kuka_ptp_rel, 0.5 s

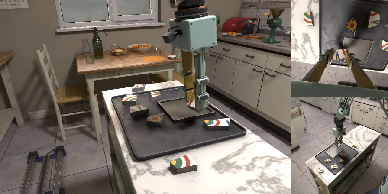R joints 0 41 116 -5 17 5, 756 -12 95, 11 -3 -99, 1 100 -2, 50. Torso joints 220. Camera 435 -531 365, 27 88 -40, 95 -31 -4

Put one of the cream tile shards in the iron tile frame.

PTP_REL {A1 -4.23, A2 0.42, A3 0.54, A4 -26.43, A5 -0.88, A6 -7.27}
GRIP(43.7)
